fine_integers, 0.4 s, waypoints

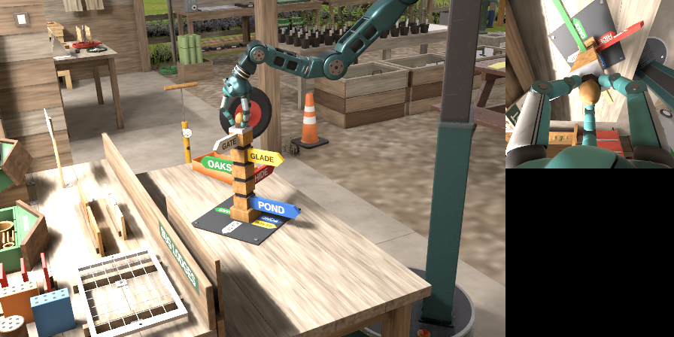R 575 290 374, 0 0 -100, -95 -31 0, 33, tips 0 -24 153, 22 13 153, -22 13 153. Base. Camera -89 1878 892, 34 -86 -38, -94 -35 -5
57496,28980,37405,25411,-18388,22,3287,0,-2352,15263,2169,1252,15277,-2222,1283,15320,0,0,0

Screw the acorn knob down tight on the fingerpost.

57541,28988,37316,22979,-21333,-6,1506,0,130,13734,-1075,-631,12935,1131,-605,12873,2,-1,0
